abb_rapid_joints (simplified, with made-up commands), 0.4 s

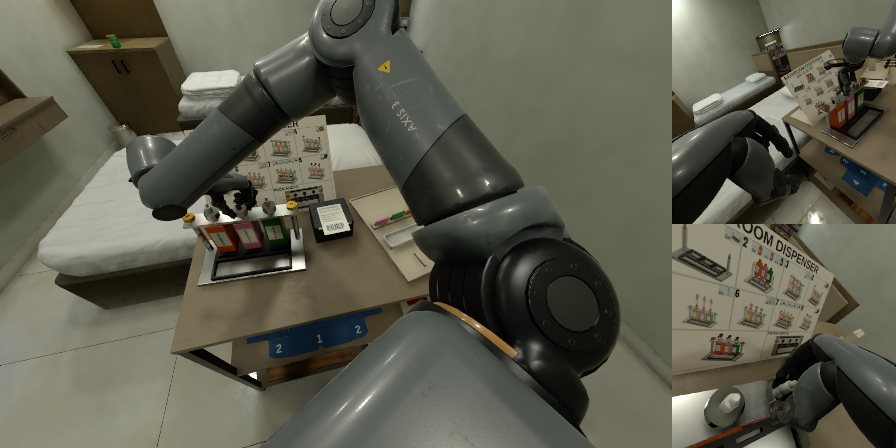R joints 115 39 -114 100 95 -87 146, 593 -107 164, 1 0 -100, 31 -95 0, 27, tips 15 25 123, 25 69 124, 6 67 124, -14 43 56. L joints 62 74 -33 70 121 -86 -28, 617 355 304, -16 -30 -94, -68 72 -12, 12, tips 17 -26 124, 25 -67 125, 6 -44 75, -13 -40 66. Torso joints 612. Base. Head -38 48. Camera 112 -48 565, 53 -41 -74, -62 -79 0
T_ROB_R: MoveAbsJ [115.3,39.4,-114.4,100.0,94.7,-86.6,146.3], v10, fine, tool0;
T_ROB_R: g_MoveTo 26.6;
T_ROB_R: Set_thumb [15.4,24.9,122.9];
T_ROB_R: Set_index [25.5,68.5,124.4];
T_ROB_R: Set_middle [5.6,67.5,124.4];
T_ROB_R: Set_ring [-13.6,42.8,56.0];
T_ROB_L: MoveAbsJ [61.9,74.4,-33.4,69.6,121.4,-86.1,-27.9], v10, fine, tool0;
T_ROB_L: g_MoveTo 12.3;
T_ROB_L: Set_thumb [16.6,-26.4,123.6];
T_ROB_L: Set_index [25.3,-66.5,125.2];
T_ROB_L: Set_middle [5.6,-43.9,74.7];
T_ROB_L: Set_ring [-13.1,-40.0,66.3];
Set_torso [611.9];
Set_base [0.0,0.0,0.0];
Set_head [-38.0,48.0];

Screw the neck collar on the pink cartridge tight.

T_ROB_R: MoveAbsJ [112.0,31.8,-111.5,83.7,109.6,-98.0,161.8], v200, fine, tool0;
T_ROB_R: g_MoveTo 10.7;
T_ROB_R: Set_thumb [21.8,49.5,115.4];
T_ROB_R: Set_index [24.5,55.0,120.4];
T_ROB_R: Set_middle [5.6,55.8,120.4];
T_ROB_R: Set_ring [-13.5,42.9,55.9];
T_ROB_L: MoveAbsJ [61.8,74.6,-33.3,69.7,121.6,-86.1,-27.9], v10, fine, tool0;
T_ROB_L: Set_thumb [17.4,-26.3,123.6];
T_ROB_L: Set_index [25.6,-65.7,125.2];
T_ROB_L: Set_middle [5.6,-43.4,74.9];
T_ROB_L: Set_ring [-13.2,-40.0,66.1];
Set_base [-0.2,0.0,0.0];
